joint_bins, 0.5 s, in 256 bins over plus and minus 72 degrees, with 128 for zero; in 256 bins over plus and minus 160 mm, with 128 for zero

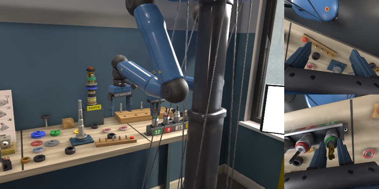R joints -34 -19 119 0 -99 48, 273 -85 125, 0 0 -100, 23 97 0, 28. L joints 3 -37 146 0 -109 -3, 205 223 222, 0 0 -100, 0 100 0, 94. Torso joints 845. Base. Camera -617 824 548, 72 -65 -24, -67 -75 2

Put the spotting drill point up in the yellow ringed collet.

128 129 138 128 117 128 76 128 128 128 128 128 128 255 128 128 128 128
